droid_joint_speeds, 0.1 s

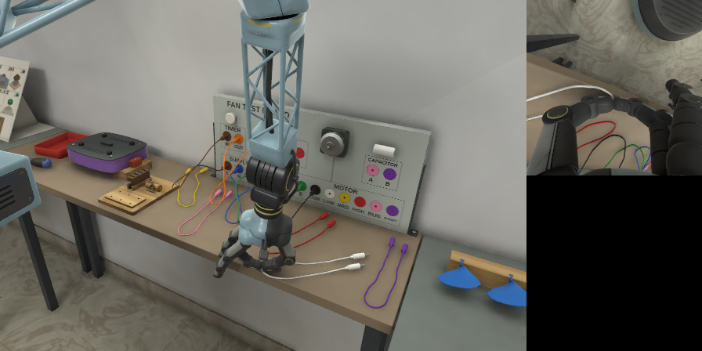R joints 64 59 22 115 -45 13 -111, 481 -361 9, 11 11 -99, -25 97 8, 0, tips 0 -12 158, 30 94 176, 0 6 161, -30 95 176. Torso joints 645. Camera -171 -590 601, 84 29 -45, 34 -94 2

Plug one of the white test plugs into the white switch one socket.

[0.00, 0.00, 0.00, 0.00, 0.00, 0.00, 0.00, 0.72, 0.000, -0.074, 0.010, 0.000, 0.062, -0.049, 0.000, 0.088, 0.006, 0.000, 0.010, -0.006, 0.000]
